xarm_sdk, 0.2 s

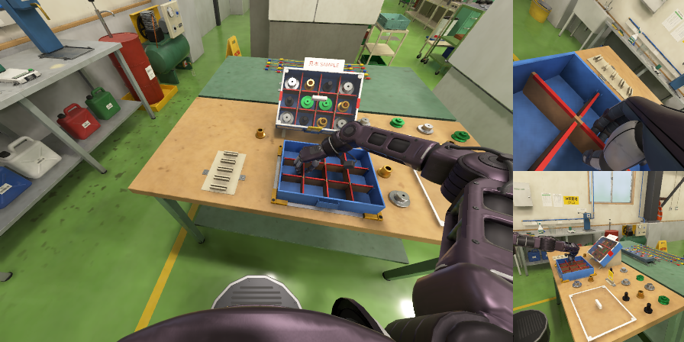R 515 -174 35, 3 7 -100, 11 99 7, 14, tips 13 26 105, 20 54 105, 5 53 106, -8 35 49, -18 34 45. Base. Head 0 52. Camera 126 -3 529, 62 0 -79, 0 -100 0
arm.set_servo_cartesian([514.6, -173.8, 35.5, 176.0, 1.3, 173.8])
arm.set_gripper_position(151)
arm.move_thumb(12.9, 26.3, 104.8)
arm.move_index(19.7, 53.6, 105.2)
arm.move_middle(5.2, 52.9, 105.5)
arm.move_ring(-8.1, 35.0, 49.4)
arm.move_little(-18.5, 34.2, 44.7)
base.move(0.0, 0.0, 0.0)
head.move(0.0, 52.0)

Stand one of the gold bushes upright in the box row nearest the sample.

arm.set_servo_cartesian([514.5, -173.7, 47.3, 176.0, 1.3, 173.7])
arm.set_gripper_position(157)
arm.move_thumb(13.0, 25.3, 104.8)
arm.move_index(20.1, 52.9, 105.1)
arm.move_middle(5.2, 53.6, 105.5)
arm.move_ring(-8.1, 34.0, 52.6)
arm.move_little(-18.3, 33.9, 46.3)
head.move(0.0, 51.8)
